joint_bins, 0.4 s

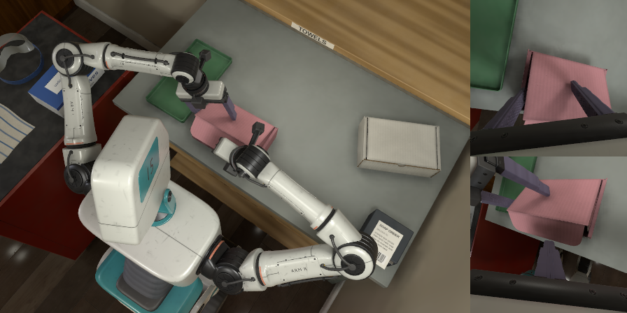R joints 137 47 -93 129 -54 66 -99, 309 -45 139, 20 45 -87, 10 -89 -44, 0. L joints 129 32 -101 104 121 -78 91, 419 56 109, 14 -22 -97, 35 -90 25, 100. Torso joints 198. Base. Camera -35 -298 1204, 31 20 -93, 53 -85 0

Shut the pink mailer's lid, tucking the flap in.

128 110 129 125 119 118 142 9 128 128 128 128 128 128 128 198 128 128 128 128
